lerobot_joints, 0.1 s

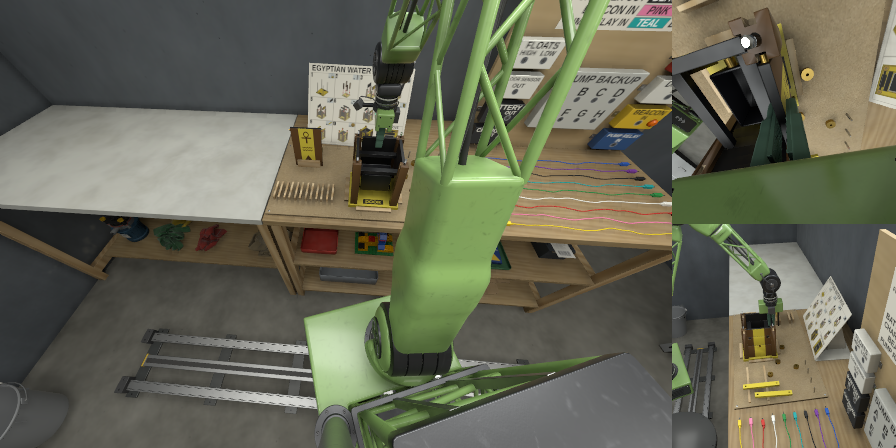R joints 13 17 124 0 39 -84, 616 -125 142, 0 0 -100, 94 -33 0, 8. Torso joints 546. Camera 11 177 599, 57 -15 -81, -25 -97 0
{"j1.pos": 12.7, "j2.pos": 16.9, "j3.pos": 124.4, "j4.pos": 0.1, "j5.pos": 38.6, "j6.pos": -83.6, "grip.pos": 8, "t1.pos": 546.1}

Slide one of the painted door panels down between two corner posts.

{"j1.pos": 12.7, "j2.pos": 17.0, "j3.pos": 124.4, "j4.pos": 0.1, "j5.pos": 38.4, "j6.pos": -83.6, "grip.pos": 20, "t1.pos": 546.0}
